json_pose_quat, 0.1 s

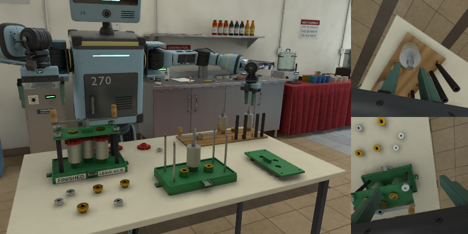R 442 -303 327, 0 1 -100, -1 -100 -1, 110. L 155 798 181, 0 0 -100, 95 31 0, 34. Base. Camera 1473 -272 540, -88 39 -27, 40 91 1
{"right": {"position": [0.442, -0.303, 0.327], "rotation": [0.003, -1.000, 0.005, 0.001], "gripper": 0.110}, "left": {"position": [0.155, 0.798, 0.181], "rotation": [0.001, -0.588, -0.809, -0.002], "gripper": 0.034}, "base": [0.000, 0.000, 0.000]}

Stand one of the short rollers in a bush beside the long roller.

{"left": {"position": [0.156, 0.798, 0.154]}}
